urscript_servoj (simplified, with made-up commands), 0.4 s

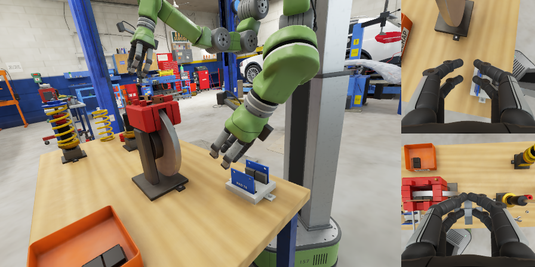R joints -31 26 55 41 141 121 -134, 615 137 349, 34 24 -91, 58 -82 0, 0, tips 19 -7 146, 18 6 146, -18 14 146, -18 -14 146. L joints 60 -23 63 58 84 -134 42, 366 426 123, 39 -40 -83, -70 -71 1, 18, tips 18 17 147, 18 -17 147, -18 -17 147, -18 17 146. Torso joints 739. Base. Camera 430 839 331, -2 -95 -32, -99 6 -11
right: servoj([-0.5464, 0.4575, 0.9671, 0.7136, 2.4523, 2.1035, -2.3458])
right: rq_move(255)
right: set_thumb([0.019, -0.007, 0.146])
right: set_index([0.018, 0.006, 0.146])
right: set_middle([-0.018, 0.014, 0.146])
right: set_ring([-0.018, -0.014, 0.146])
left: servoj([1.0548, -0.4062, 1.1040, 1.0181, 1.4606, -2.3366, 0.7356])
left: rq_move(219)
left: set_thumb([0.018, 0.017, 0.147])
left: set_index([0.018, -0.017, 0.147])
left: set_middle([-0.018, -0.017, 0.147])
left: set_ring([-0.018, 0.017, 0.146])
set_torso([0.739])
set_base([0.000, 0.000, 0.0000])

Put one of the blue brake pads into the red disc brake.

right: servoj([-0.5469, 0.4594, 0.9653, 0.7125, 2.4527, 2.1023, -2.3448])
right: set_thumb([0.019, -0.005, 0.146])
right: set_index([0.018, 0.002, 0.145])
right: set_middle([-0.018, 0.010, 0.145])
right: set_ring([-0.018, -0.010, 0.145])
left: servoj([1.0686, -0.4907, 1.1656, 1.0380, 1.5096, -2.4811, 0.6671])
left: set_ring([-0.018, 0.016, 0.147])
